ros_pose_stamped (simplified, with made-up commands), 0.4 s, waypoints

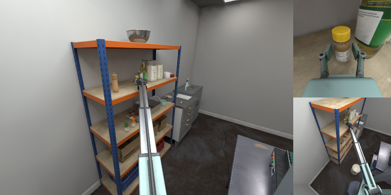R 932 -845 1421, 82 -56 -16, -57 -82 -1, 58. Base. Camera 14 98 1727, 59 -72 -36, -77 -64 0
pose: {position: {x: 0.9322, y: -0.8452, z: 1.4208}, orientation: {x: 0.726, y: -0.227, z: 0.621, w: 0.190}}
gripper: {position: 0.0577}
base: {forward: 0.0000, left: 0.0000, turn_left: 0.000}

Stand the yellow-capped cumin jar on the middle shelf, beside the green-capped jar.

pose: {position: {x: 0.9353, y: -0.8465, z: 1.4207}, orientation: {x: 0.727, y: -0.225, z: 0.619, w: 0.193}}
gripper: {position: 0.0367}
